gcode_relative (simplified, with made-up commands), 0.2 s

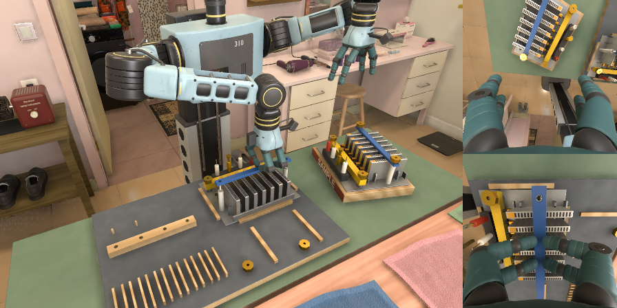R 444 -94 111, 0 0 -100, 100 -10 0, 5, tips 19 -11 108, 19 11 109, -19 11 108, -19 -11 109. L 407 246 292, 0 0 -100, 0 -100 0, 112, tips 19 66 131, 19 -66 131, -19 -66 131, -19 66 131. Base. Camera 964 -510 607, -71 43 -56, 53 85 -3

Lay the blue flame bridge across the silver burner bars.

T1 G91 G1 X-0.4 Y-0.8 Z-5.8 A0.0 B0.0 C0.0 S0.0
